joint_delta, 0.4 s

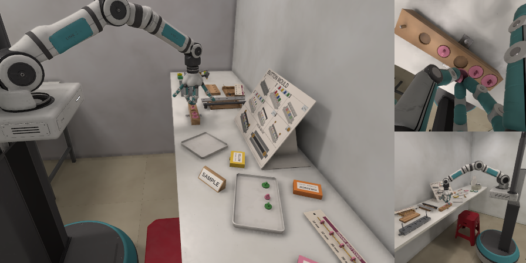R joints -33 58 63 0 58 143, 635 378 889, 0 0 -100, -35 -94 0, 10, tips 0 -14 147, 101 -33 139, 8 10 147, -7 10 147, -107 -35 134. Torso joints 700. Base. Camera 478 -809 1366, 13 87 -48, 99 -15 0

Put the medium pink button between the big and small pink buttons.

R501511492500497499490t500505497i504499497m497497498r503497498l500500500 B500500500
